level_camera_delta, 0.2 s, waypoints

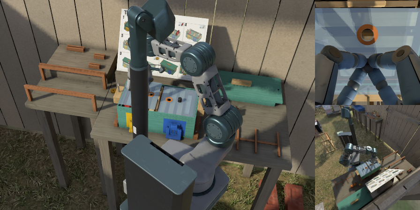R -56 1057 1156, 0 100 0, -83 0 -55, 11, tips 0 -15 154, 15 0 153, 0 15 153, -15 0 153. Base. Camera 1223, 1 70 71, 100 -2 0

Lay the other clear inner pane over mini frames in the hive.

R500511499500500500489t500517490i469501477m500469478r531500478 B500500500
